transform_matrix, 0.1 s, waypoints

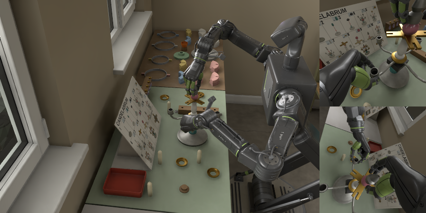R 445 56 286, -1 -1 -100, 50 86 -1, 34, tips 14 22 124, 24 72 126, 6 71 125, -10 41 59, -22 40 53. L 444 176 161, -16 -50 -85, -95 32 0, 11, tips 15 -29 124, 16 -66 125, 7 -45 63, -10 -43 56, -22 -42 51. Base. Camera 418 1376 1106, 12 -81 -57, -99 -14 -2
right matrix: -0.864 0.503 -0.011 0.445 0.503 0.864 -0.005 0.056 0.007 -0.010 -1.000 0.286; gripper: 0.034; thumb: 0.014 0.022 0.124; index: 0.024 0.072 0.126; middle: 0.006 0.071 0.125; ring: -0.010 0.041 0.059; little: -0.022 0.040 0.053
left matrix: -0.276 -0.947 -0.164 0.444 -0.807 0.321 -0.497 0.176 0.523 -0.005 -0.852 0.161; gripper: 0.011; thumb: 0.015 -0.029 0.124; index: 0.016 -0.066 0.125; middle: 0.007 -0.045 0.063; ring: -0.010 -0.043 0.056; little: -0.022 -0.042 0.051
base: 0.000 0.000 0.000

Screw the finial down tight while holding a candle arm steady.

right matrix: -0.997 -0.071 -0.005 0.446 -0.071 0.997 -0.007 0.055 0.006 -0.007 -1.000 0.285; thumb: 0.014 0.023 0.124; ring: -0.010 0.041 0.062; little: -0.021 0.040 0.059
left matrix: -0.274 -0.948 -0.163 0.444 -0.809 0.318 -0.495 0.176 0.521 -0.004 -0.854 0.162; gripper: 0.000; thumb: 0.016 -0.043 0.120; index: 0.017 -0.052 0.121; middle: 0.007 -0.045 0.062; little: -0.021 -0.042 0.052
base: -0.001 0.000 0.000
